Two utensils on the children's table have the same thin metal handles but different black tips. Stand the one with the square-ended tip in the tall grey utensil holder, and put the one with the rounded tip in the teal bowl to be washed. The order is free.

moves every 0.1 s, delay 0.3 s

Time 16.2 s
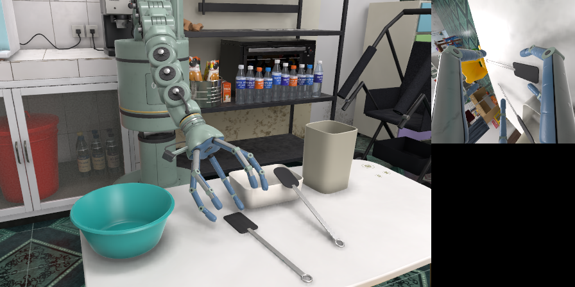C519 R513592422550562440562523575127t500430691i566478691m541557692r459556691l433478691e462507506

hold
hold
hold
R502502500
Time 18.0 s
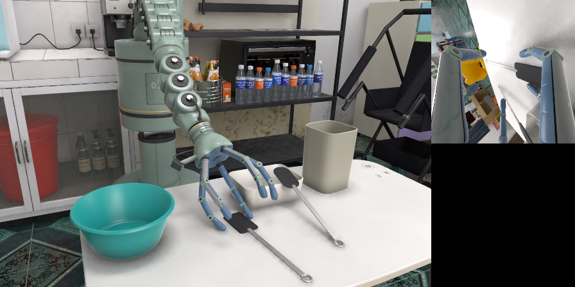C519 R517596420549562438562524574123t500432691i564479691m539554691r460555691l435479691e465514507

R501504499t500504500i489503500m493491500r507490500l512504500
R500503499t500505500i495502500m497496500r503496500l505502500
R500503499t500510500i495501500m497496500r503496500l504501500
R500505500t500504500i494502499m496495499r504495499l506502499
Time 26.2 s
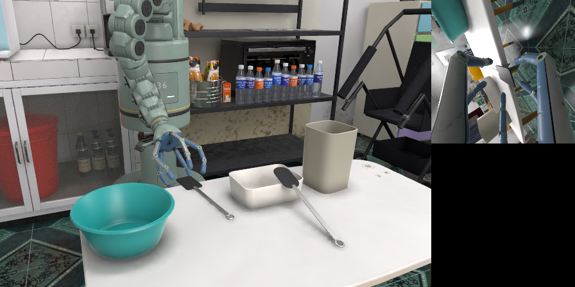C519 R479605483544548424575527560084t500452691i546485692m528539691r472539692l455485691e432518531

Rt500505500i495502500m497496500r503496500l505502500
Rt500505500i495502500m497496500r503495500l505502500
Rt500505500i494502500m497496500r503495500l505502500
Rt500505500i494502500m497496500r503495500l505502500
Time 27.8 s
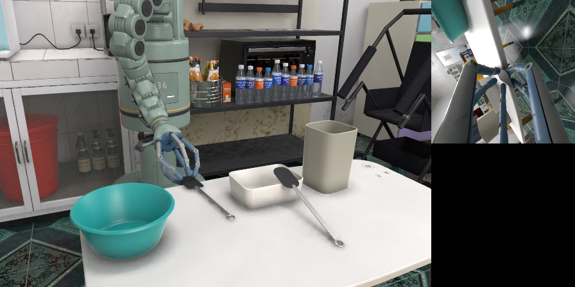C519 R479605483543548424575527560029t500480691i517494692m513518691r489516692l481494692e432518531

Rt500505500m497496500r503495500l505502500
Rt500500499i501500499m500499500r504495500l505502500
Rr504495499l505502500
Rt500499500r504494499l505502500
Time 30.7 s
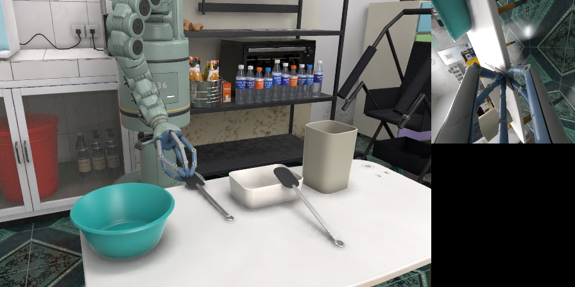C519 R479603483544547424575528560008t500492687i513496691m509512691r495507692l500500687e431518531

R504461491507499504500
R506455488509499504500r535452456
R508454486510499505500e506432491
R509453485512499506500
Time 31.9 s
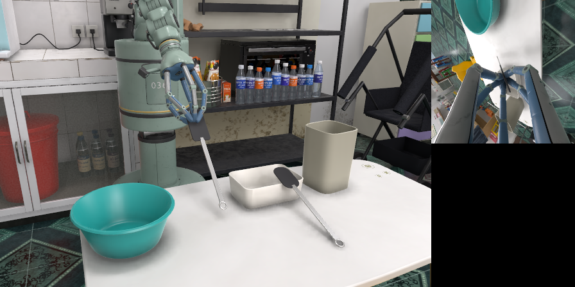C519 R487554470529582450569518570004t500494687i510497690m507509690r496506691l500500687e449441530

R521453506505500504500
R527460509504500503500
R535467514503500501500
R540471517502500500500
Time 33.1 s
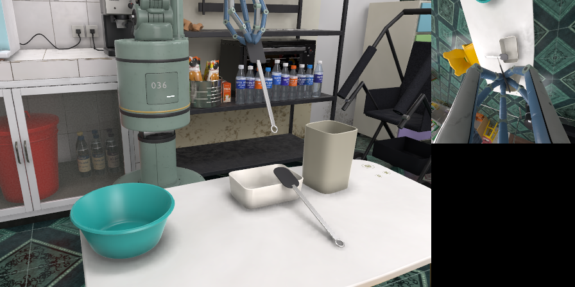C519 R524509486521591464567513573004t500494687i510497690m507509690r496506691l500500687e485415555

R545493519
R543496518
R538499516
R531499513500499499500
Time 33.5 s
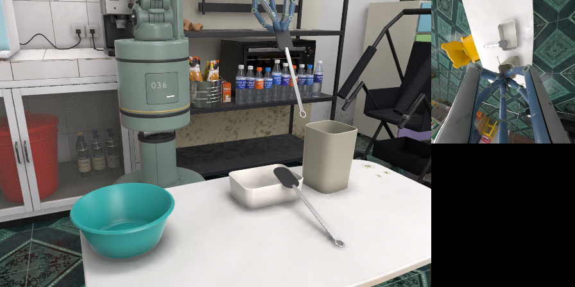C519 R543503495520591464568513573004t500494687i510497690m507509690r496506691l500500687e496416561

R522498508
R512501504
R505501502
hold
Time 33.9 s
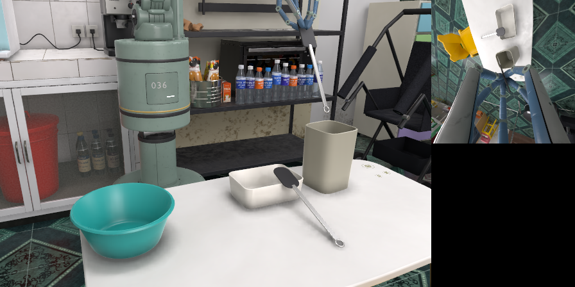C519 R560501502520591464567514573004t500494687i510497690m507509690r496506691l500500687e505420563

R500499500500500499500
hold
R500502499
R500508498502499500500
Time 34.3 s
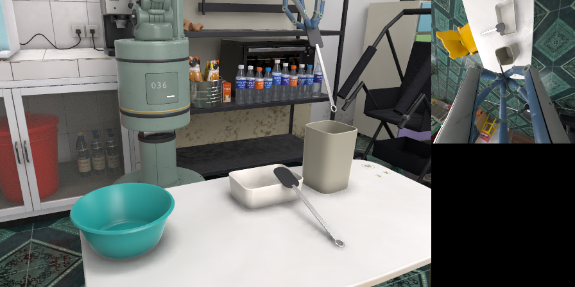C519 R563502503521591464567513573004t500494687i510497690m507509690r496506691l500500687e506422563

R501516496504499500500
R501527492505499501500
R502536490506499501500
R502543490505499500500
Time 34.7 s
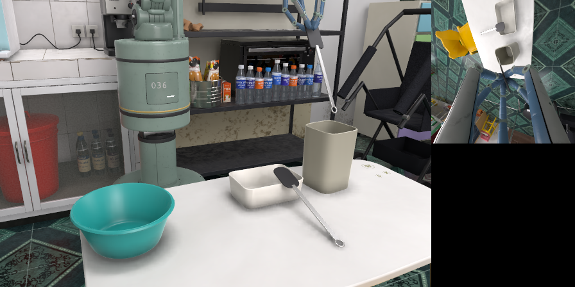C519 R563503503522591466567512573004t500494687i510497690m507509690r496506691l500500687e506422562

R503543491
R504544492
R505545491498500498500
R505545491
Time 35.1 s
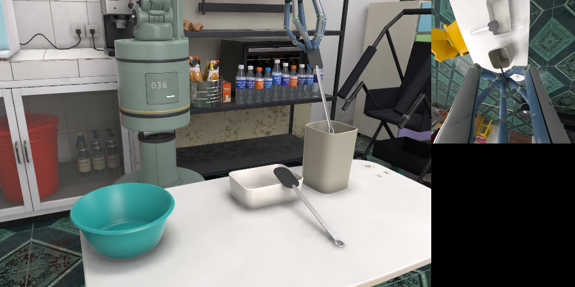C519 R564518500521594473566507575004t500494687i510497690m507509690r496506691l500500687e508432552

R504542492498500498500
R503535495
R502527498
R501521499
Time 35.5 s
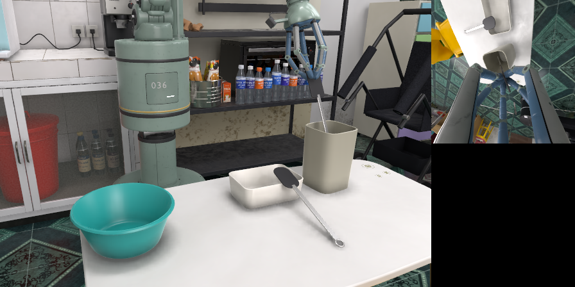C519 R566537496522594473566506575004t500494687i510497690m507509690r496506691l500500687e511444547

R500514500
R500508501
R499505501
hold
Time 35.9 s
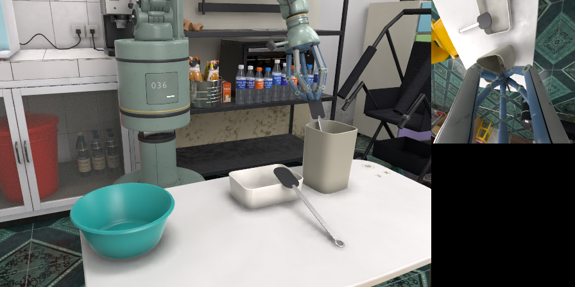C519 R567551495523593472566507575004t500494687i510497690m507509690r496506691l500500687e513453545

hold
hold
R500500500
Ri448517462
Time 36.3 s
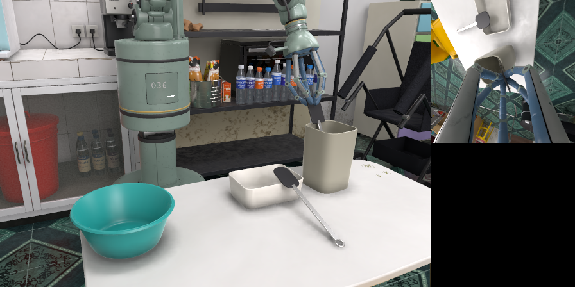C519 R567552495523593472566507575004t500494687i510497690m507509690r496506691l500500687e513454545

Rt500522487i459513473m475466473r527463469l535511475
Rt500494499i493502493m495494493r505494491l499500496
Rt500468504i524492501m515520501r483523499l465489504
Rt500464505i532490502m519527502r479529501l457486505
Rt500473504i532490504m520527504r481527504l464488505
Rt500492501i512496501m508511501r492511501l487496501
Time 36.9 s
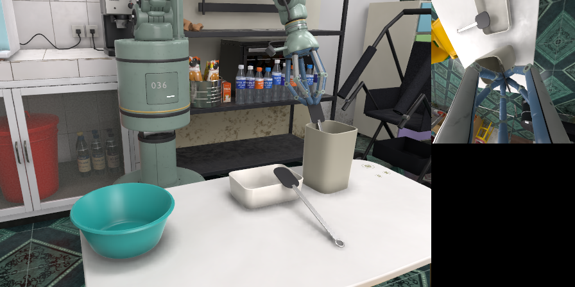C519 R567553495523593472566507575010t500489686i512496688m507510688r495507689l498499685e513454545

Rm501501500
Ri498501500l501500500
R499497501
R498492503
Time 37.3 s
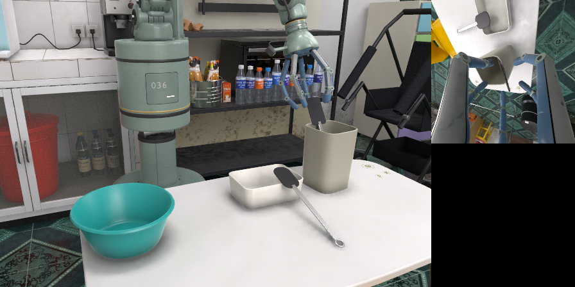C519 R567553495523593472566507575077t500456692i543486691m527537691r474536691l457486691e513454545

R496483505
R493475507
R489473502499500500500
R486476493
R480488481498502500500
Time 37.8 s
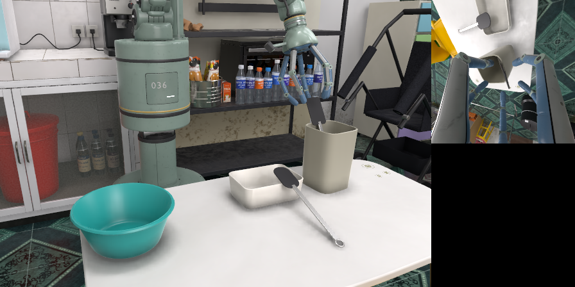C519 R566549496523593471566507575076t500456692i542486691m526536691r474536691l458486691e512450547

R476497470496503499500
R474504465494504499500
R473510465493504499500
R475520470493504498500
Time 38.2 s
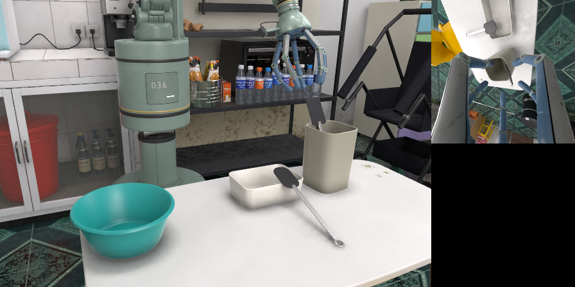C519 R560540493524592469566508574076t500456692i542486691m526536691r474536691l458486691e508442549

R480530475492505497500
R485538480491505498500
R487544485490505498500
R489547489491505498500
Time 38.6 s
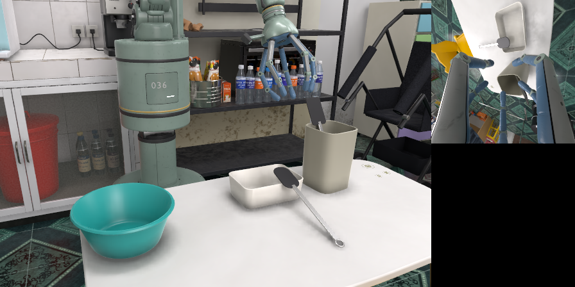C519 R549544478524589461571512570076t500456692i542486691m526536691r474536691l458486691e503445543

R490546491493504498500
R493541492495502497500
R495538494497501497500e484539489
R496530495e488529489
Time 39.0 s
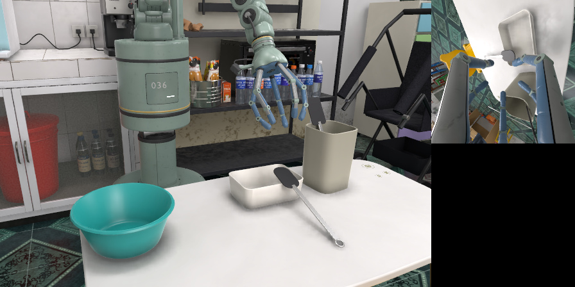C519 R543561469522582448576519562076t500456692i542486691m526536691r474536691l458486691e502461541

R498519496e491519491
R498510497e494510495
R499504499e496505498
Re499500501
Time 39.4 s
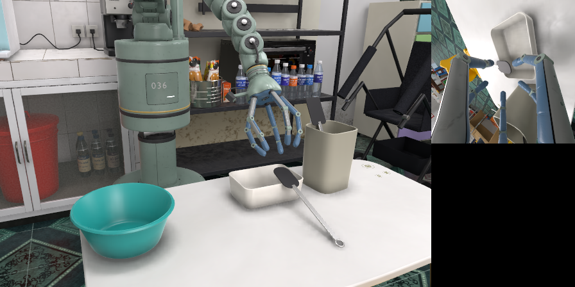C519 R540578466523579444578520559076t500456692i542486691m526536691r474536691l458486691e495479536

hold
hold
R499501500t500501500
R499506500499500499500t500506500i496501500m497496500r503496500l504501500
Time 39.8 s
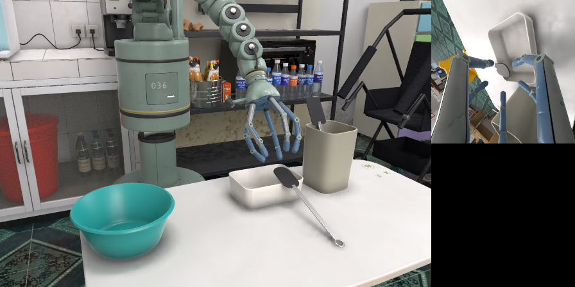C519 R540579465523579444578519559076t500456692i542486691m526536691r474536691l458486691e494480535

R500510499497500499500e491516500
R502515498496500498500t500506500i495501500m497496500r503496500l504501500e487525498
R504516495495500497500t500506500i495501500m497496500r503496500l504501500e486529496
R505513489495500497500t500506500i495501500m497496500r503496500l504501500e490527493
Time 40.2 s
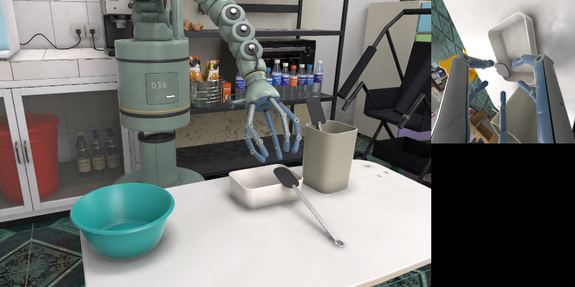C519 R539580465524579443578520559073t500458692i541487691m525535691r475535691l459487691e493481535

R507509485496500498500t500506500i495501500m497496500r503496500l504501500e497520489
R507507484497500498500t500506500i495501500m497496500r503496500l504501500e504513490
R506505486t500506500i496501500m497496500r503496500l504501500e505510493
R503503492t500506500i496501500m497496500r503496500l504501500e501507496
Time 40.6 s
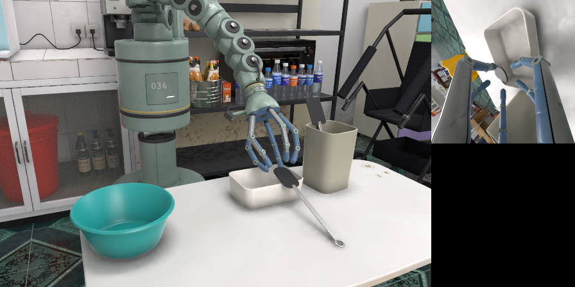C519 R541586462525574438579521558058t500467692i535489691m521529691r479529691l464488691e489492533

R501500497499500499500t500506500i496501500m497496500r503496500l504501500e499502498
Rt500506500i496501500m497496500r503496500l504501500
Rt500506500i496501500m497496500r503496500l504501500
Rt500506500i496501500m497496500r503496500l504501500
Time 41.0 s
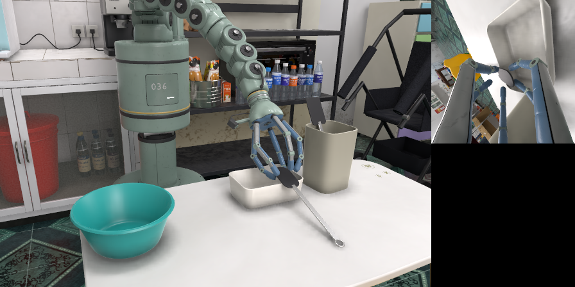C519 R543589457527572436579521557044t500475692i529491691m518524691r483524691l469490691e491496530

R500500500t500506500i496501500m497496500r503496500l504501500
Rt500506499i496501500m497496500r503496500l504501500
Rt500506499i496501500m497496500r503496500l504501500
Rt500505500i496501500m497496500r503496500l504501500
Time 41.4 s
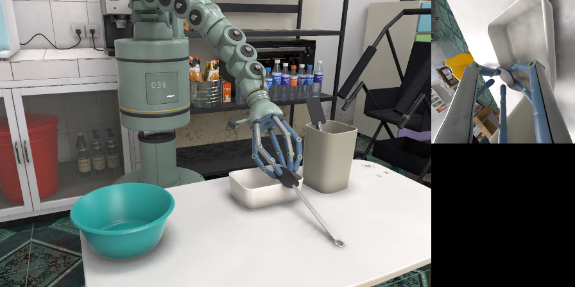C519 R543589457527572436579521557030t500483692i524492691m514519691r486519691l474492691e491496530

Rt500504500i495501500m497496500r503496500l504501500
Rt500504500i495502500m497496500r503496500l504501500
Rt500505500i495502500m500499500r503496500l504501500
Ri500500499r503496500l504501500
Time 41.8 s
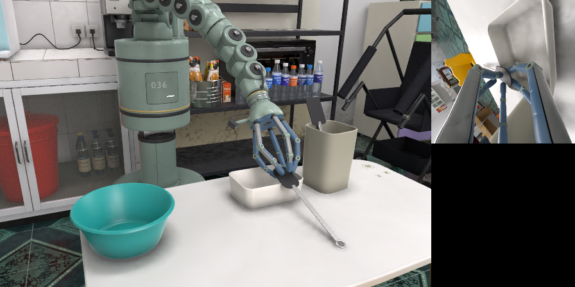C519 R543589457527572436579521557017t500491691i519494691m510514692r490514691l479493691e491496530

Ri500500499r503496500l504501500
Rr503496500l504501500
Rr503495500l504501501
Rr504495500l504501501
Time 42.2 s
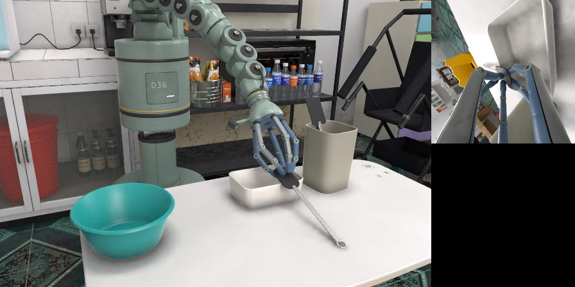C519 R543589457527572436579521557010t500495692i518494692m510514693r494509692l484495691e491496530

Rl505502500
Rl507502499
Rl507502499
Rl508502499
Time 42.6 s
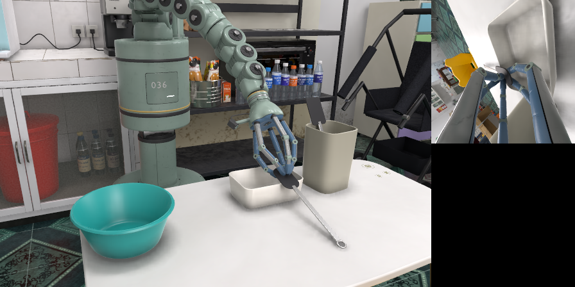C519 R543589457527572436579521557008t500496692i519494692m511515693r496506693l489496692e491496530

Rt500509496i487504495m490487494r510486492l515505493
Rt500526486i464512482m477468480r524467477l537512478
Rt500539474i446517465m466453463r534453458l554518459
R500500500t500541472i443518460m463450457r537450452l557518454
R500498501499500500500m464450458l556518456
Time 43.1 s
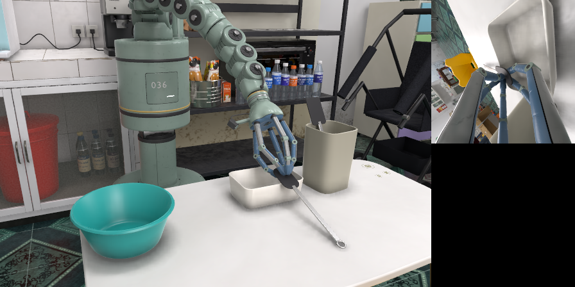C519 R543588457527572436579521557005t500497691i517494691m510514692r496505693l492497693e491496530

R500494501498500500500i445518461e501496504
R498489502496499499500e497493505
R497486502494500498500e495494508
R496487505492500497500e501493513
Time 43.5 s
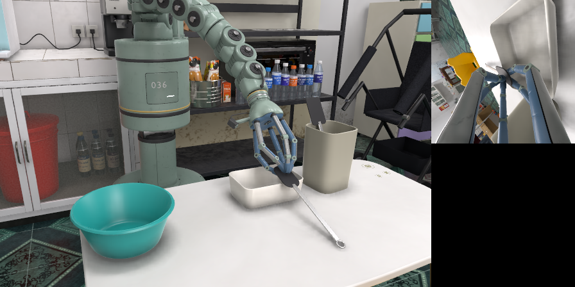C519 R543587456528570434580522556002t500500689i515495691m509513692r497505692l494498691e490497530

R495492508490500497500e513492517
R489495511489500497500e521492521
R488495514487501495500e523500524
R486497520487501494500i448517463m467455461e521508527
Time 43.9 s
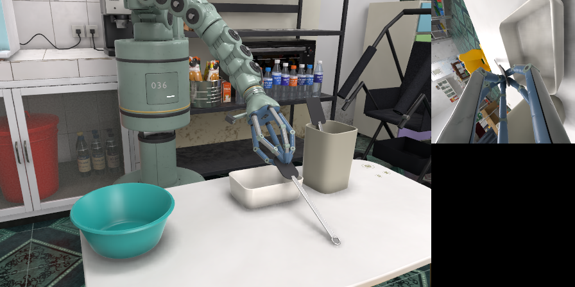C519 R542581457531560426580525554000t500500689i513496690m508510691r497504692l494498691e488496535

R483499526486501495500e518516530
R481501528486501495500e516524527
R480504528486501495500e513530523
R480508527488502496500e511533517
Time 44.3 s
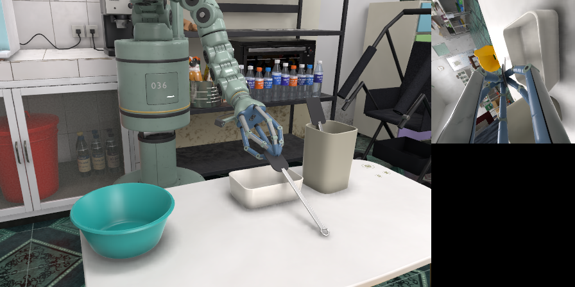C519 R536578464536542417582528550000t500500689i512496689m507509690r497504692l494498691e493497544

R482511524490502497500e509534511
R485513519492502498500e505531506
R490509513494501498500e500524503
R494505508
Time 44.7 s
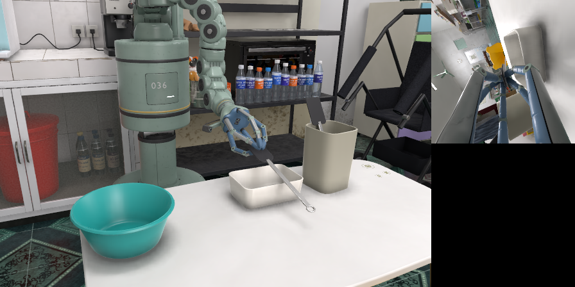C519 R528580475539525411584530545000t500500689i512496689m507509690r497504692l494498691e497507554

hold
R500500500499501500500
hold
hold
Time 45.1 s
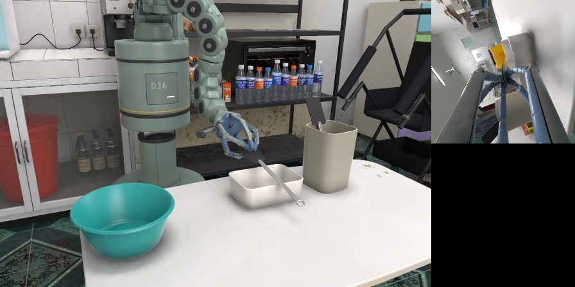C519 R524583480539518410585530543000t500500689i512496689m507509690r497504692l494498691e498517555

R501504500498500499500
R501508501497501499500
R501512501495501498500
R503513502494501497500
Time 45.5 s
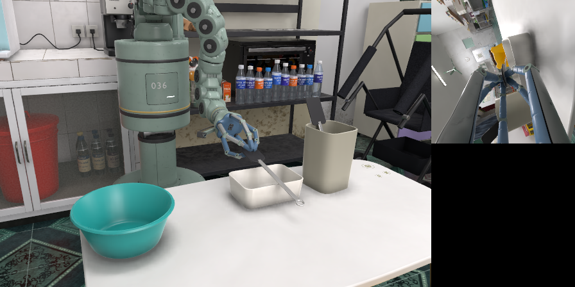C519 R524583480538517409585531542000t500500689i512496689m507509690r497504692l494498691e498517556

R500513501496501498500
R500510502497500499500
R499507501e501509499
R499506501e505504501
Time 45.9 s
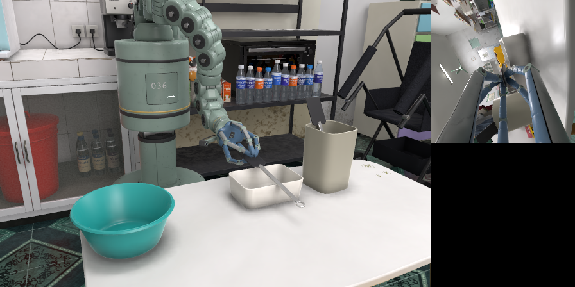C519 R525588481536510407587531538000t500500689i512496689m507509690r497504692l494498691e495527552

hold
hold
hold
hold
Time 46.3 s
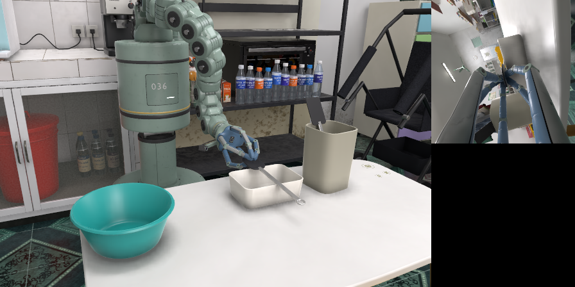C519 R525590481537508407587531538000t500500689i512496689m507509690r497504692l494498691e495532552

hold
R501502500
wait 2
R499500500
hold
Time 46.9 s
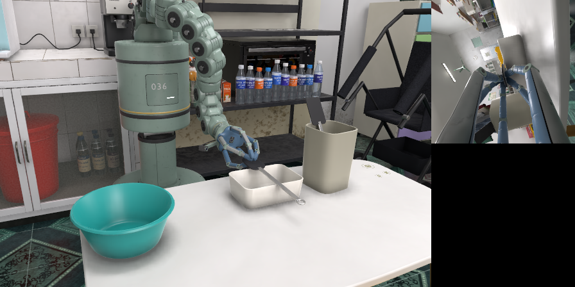C519 R525590481537507407587531537000t500500689i512496689m507509690r497504692l494498691e495533552

Rt500539475i450516465m468456463r535452454l554518457
Rt500522485i464512478m477469477r525466471l538512473
Rt500489499i497501496m498498496r500499493l501500494
Rt500470502i522493502m514520501r482525499l473491500
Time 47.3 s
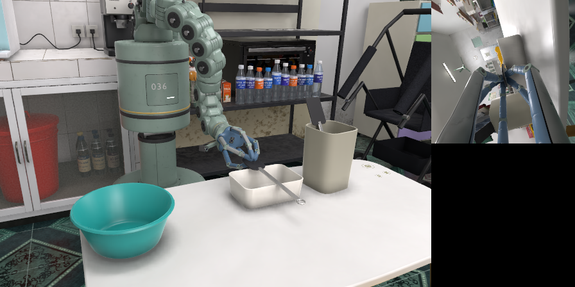C519 R525590481537507407587531537000t500500689i512496689m507509690r497504692l494498691e495533552

Rt500463504i527491503m517524502r480528501l470490502
Rt500469503i525492503m516522503r481526503l476492503
Rt500489501i508497501m505507501r494509501
Rt500499500r499501500
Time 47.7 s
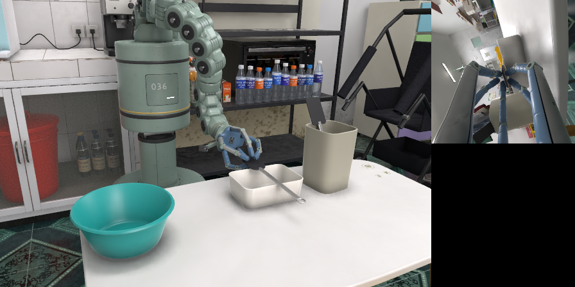C519 R525590481537508407587531537034t500477690i524492690m515520690r487517690l478493690e495533552

Rt500503500i498501500m499498500
hold
R500500501
R499500505501500501500
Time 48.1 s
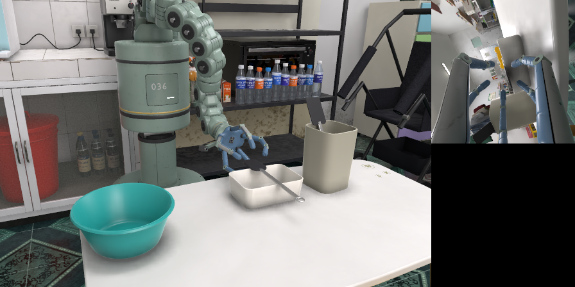C519 R525590481537508407587531538068t500460691i538488692m524533691r477532691l463488691e495533552

R497499510503500501500
R494498516504500501500
R492495520506500502500
R493490520509499504500
R495482514511499505500e523458537
